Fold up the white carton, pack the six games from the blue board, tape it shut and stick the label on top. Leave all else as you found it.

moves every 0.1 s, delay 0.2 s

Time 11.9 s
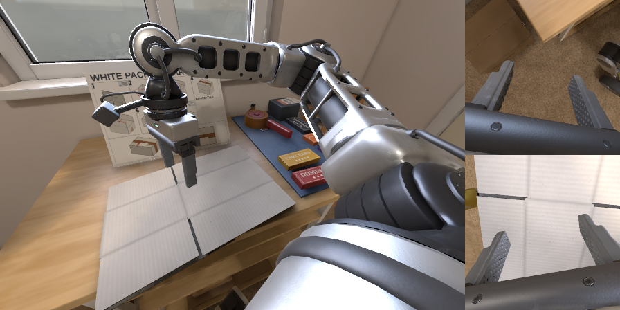C538 R475559311496599487444508583080e543515338 L389569238507591541585516450060e396544148 E458538

R530506519497534497500 L512508522497514502500e485526534
R530507519498534497500 L515506524493511502500e482529549
R531509520498535498500 L519505531492510502500e482522558
R532511522497537498500 L524504537491511503500e483510562
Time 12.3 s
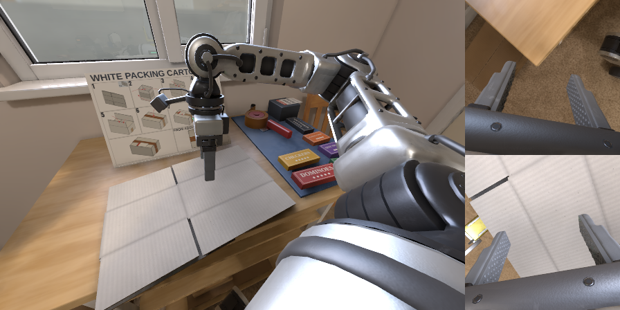C538 R488562320492599486494513599080e561518336 L395572248512594533572515432060e390552163 E458538

R532511522497538498500 L527504541491511503500e485496562
R532511522498537498500 L528504543492510502500e489487560
R531511521498535498500 L528504543493509502500e493482556
R529511520497533498500 L527504542494508502500e498478554
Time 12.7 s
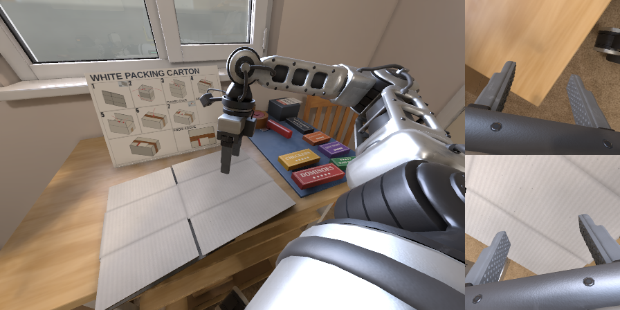C538 R502566329487598488548517586080e578524328 L407574266512598518559508420060e384552190 E458538

R526510518498530498500 L525503538495507501500e503482549
R523509516498526498500 L523503535495507501500e506483544
R519507513499521498500 L520503530496506501500e508487537
R516506510499517499500 L516502525497504501500
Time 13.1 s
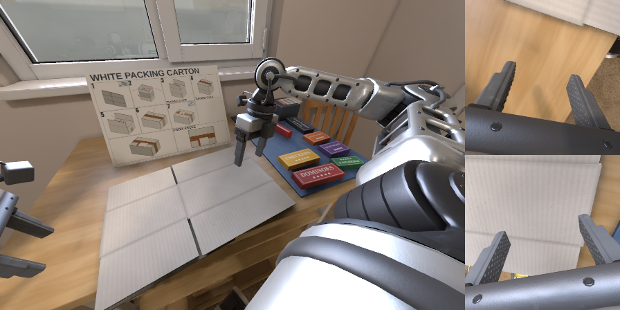C538 R512570336485598490578518560080e589529321 L416575281511599509551502414060e384544213 E458538

R509503505499510499500 L509501515499502500500
R503501502 L503500505500501500500
R500500500501500500500 L500500500
R500500500
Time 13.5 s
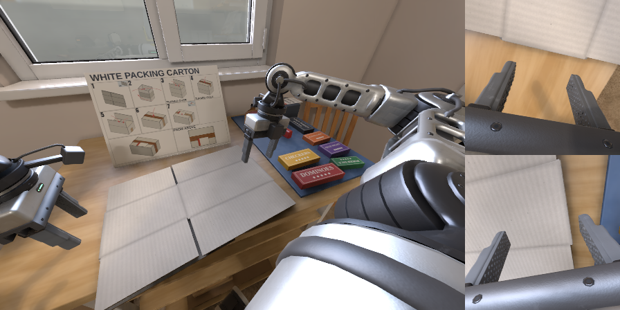C538 R517572339485598491587517546080e591531318 L421576288511599506547500412060e387542221 E458538

R500501500500500500500 L500501500
R498508500 L500508500
R497519500 L500516500
R497525499 L500520500
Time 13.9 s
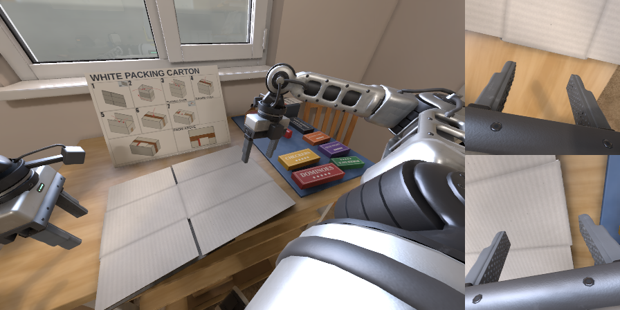C538 R516575339485598492587517546080e592531318 L421578288511599506547500412060e387543221 E458538

R498525499 L500521500
R499520500 L500518500
R500513500 L500513500
R500509500 L500509500
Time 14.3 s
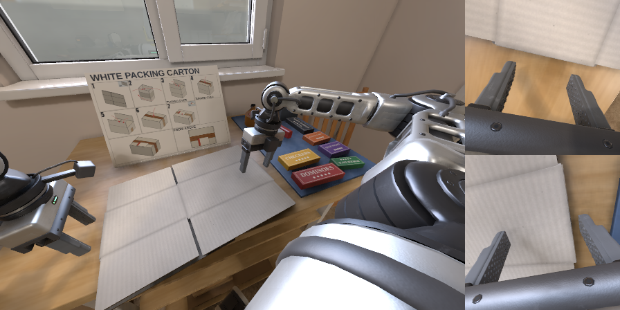C538 R516584339485599492587517546080e592531318 L421586288511599506547500412060e388547220 E458538

R500506500 L500506500
R500504500 L500505500
hold
hold
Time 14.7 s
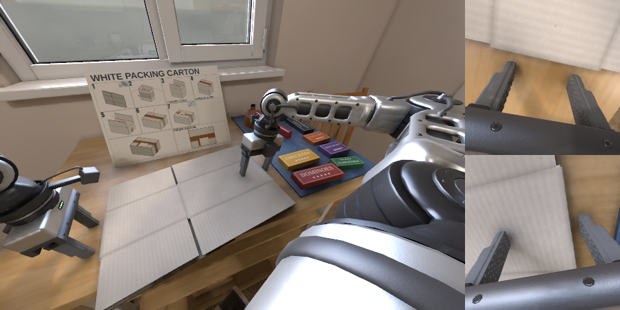C538 R516586339485599493587517546080e591532318 L421587288511599506547500412060e388548220 E458538

R498498499 L501502500
R495493498 L503500501
R493492497 L506500503
R493496496 L509500505
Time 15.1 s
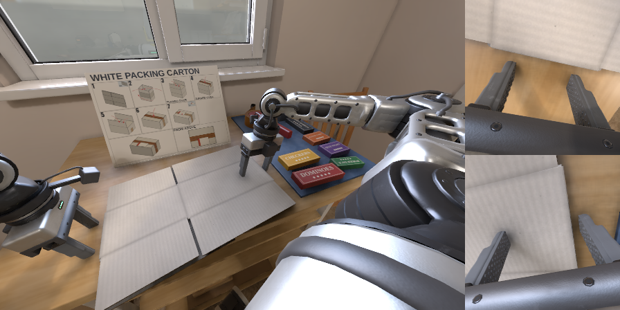C538 R514584338485599492587517546080e591531318 L422587288511599506547500412060e388548220 E458538

R491499495 L511500506
R489500494 L512500506
R487500492 L514500507
R486499491 L517500508
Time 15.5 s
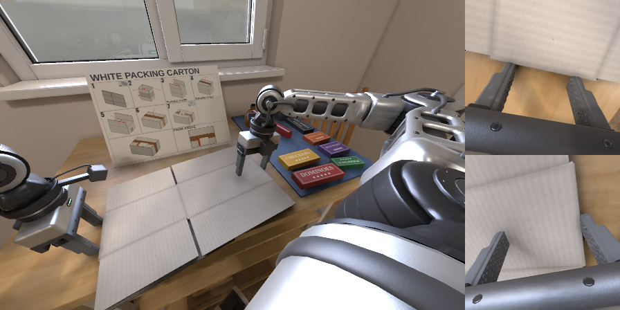C538 R513584337488599493588514546085e589531320 L423587289508600504548500412060e389548223 E458538

R486497492
R486495492 L517500508
R487493492 L516500508
R488491493 L515500507
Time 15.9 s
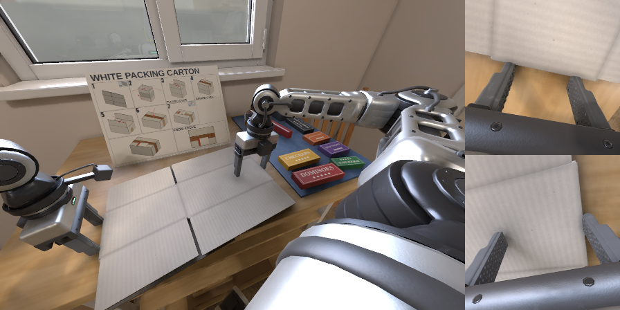C538 R512582337490599495588511546087e587530322 L423587289506600503547500412060e389547224 E458538

R490489494 L513500506503500496500
R492487494497500507504 L511500505502501497500
R492485494 L509500505501501499500
R492484495 L507499505500501500500
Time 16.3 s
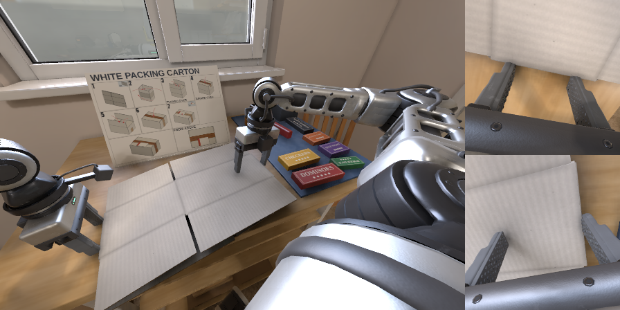C538 R512577337488599494588514546084e588530321 L423587289505600502547500412060e390547224 E458538

R490478494 L506500505501501499500
R487472492499501503500 L506500506
R483467490 L507500508502502497500
R479466488498502503500e486486510 L507499509
